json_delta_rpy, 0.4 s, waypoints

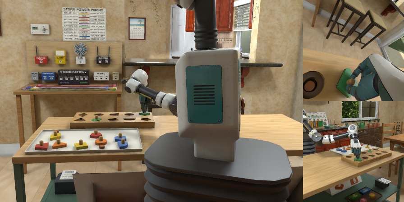R 440 -676 65, 0 0 -100, -8 -100 0, 4, tips 15 33 124, 16 58 125, 7 45 63, -10 42 56, -22 42 51. Base. Camera -95 854 461, 30 -93 -21, -95 -31 2

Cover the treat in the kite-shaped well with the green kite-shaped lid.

{"arm": {"position": {"x": 0.4, "y": 0.1, "z": -11.3}, "rotation": {"roll": 0.0, "pitch": 0.0, "yaw": 0.1}, "grip": 0.00, "thumb": {"thumb_x": 1.4, "thumb_y": 12.9, "thumb_z": -4.2}, "index": {"index_x": 1.9, "index_y": -12.0, "index_z": -4.3}, "middle": {"middle_x": 0.0, "middle_y": 0.0, "middle_z": -0.1}, "ring": {"ring_x": -0.2, "ring_y": 0.2, "ring_z": -0.4}, "little": {"little_x": 0.6, "little_y": -0.4, "little_z": 0.0}}}
